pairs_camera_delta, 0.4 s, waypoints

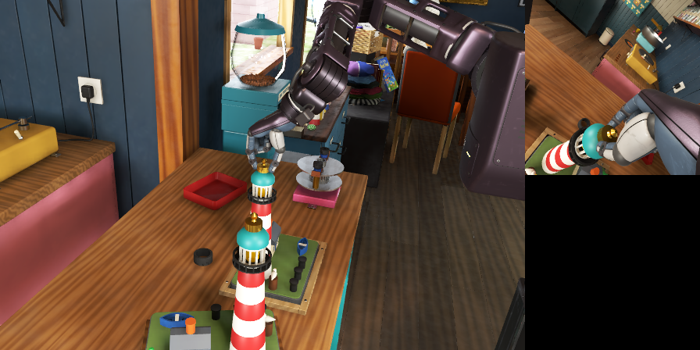R 2 -18 901, -5 90 43, -93 -20 31, 11, tips 14 23 104, 13 55 105, 6 38 52, -9 35 47, -18 34 43. Base. Camera 652, 5 -90 -44

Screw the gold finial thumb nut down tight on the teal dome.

position x=+0 y=-1 z=+0 rotation rx=-2.1 ry=+51.5 rz=+25.2 grip=-11 thumb thumb_x=+1 thumb_y=+11 thumb_z=-3 index index_x=+2 index_y=-16 index_z=-5 middle middle_x=+0 middle_y=+0 middle_z=+0 ring ring_x=+0 ring_y=+0 ring_z=+0 little little_x=+1 little_y=-1 little_z=+1
